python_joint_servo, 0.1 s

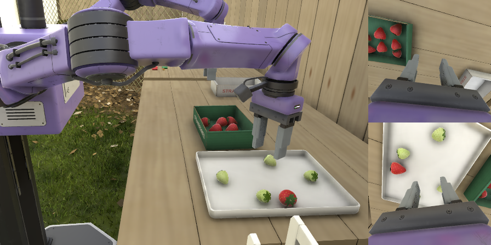R joints 116 42 59 69 -35 -103 25, 605 -330 81, -1 0 -100, -47 88 1, 49. L joints 132 15 48 75 -14 -94 69, 562 98 142, 0 0 -100, 0 100 0, 50. Torso joints 600. Camera 340 -865 364, 13 92 -38, 99 -13 3
right.servo_j([2.033, 0.740, 1.023, 1.209, -0.606, -1.806, 0.436])
right.gripper.move(0.049)
left.servo_j([2.310, 0.254, 0.838, 1.317, -0.248, -1.647, 1.199])
left.gripper.move(0.050)
torso.move(0.600)

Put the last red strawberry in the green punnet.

right.servo_j([1.958, 0.788, 1.063, 1.048, -0.648, -1.832, 0.096])
left.servo_j([2.310, 0.253, 0.838, 1.315, -0.247, -1.649, 1.200])
